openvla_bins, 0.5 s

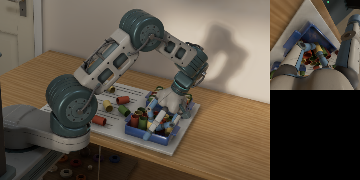R 74 122 1375, -44 76 48, -82 -56 12, 5, tips 0 -10 158, 120 0 142, 0 14 157, -120 0 142. Base. Camera 764, 9 -89 -44

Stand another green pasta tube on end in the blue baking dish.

129 127 127 129 127 130 15 128 126 128 131 128 125 128 127 128 125 128 125 128 128 128
